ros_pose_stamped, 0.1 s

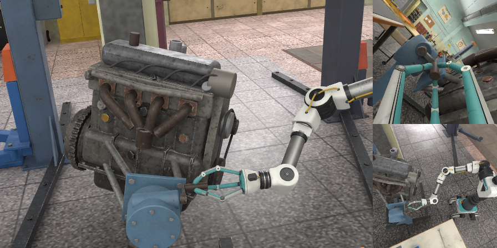R 854 113 844, 98 21 0, 20 -92 34, 18, tips 0 -14 199, 12 6 199, -16 10 200. Camera 668 1348 1606, 15 -91 -40, -99 -14 -7
pose: {position: {x: 0.8545, y: 0.1128, z: 0.8444}, orientation: {x: 0.680, y: 0.195, z: 0.705, w: 0.046}}
gripper: {position: 0.0180}
thumb: {thumb_x: 0.0000, thumb_y: -0.0140, thumb_z: 0.1986}
index: {index_x: 0.0124, index_y: 0.0063, index_z: 0.1993}
middle: {middle_x: -0.0155, middle_y: 0.0095, middle_z: 0.1995}

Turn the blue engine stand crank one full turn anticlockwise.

pose: {position: {x: 0.8504, y: 0.1115, z: 0.8442}, orientation: {x: 0.680, y: 0.194, z: 0.706, w: 0.045}}
gripper: {position: 0.0194}
thumb: {thumb_x: 0.0000, thumb_y: -0.0147, thumb_z: 0.1985}
index: {index_x: 0.0130, index_y: 0.0067, index_z: 0.1989}
middle: {middle_x: -0.0166, middle_y: 0.0111, middle_z: 0.1995}
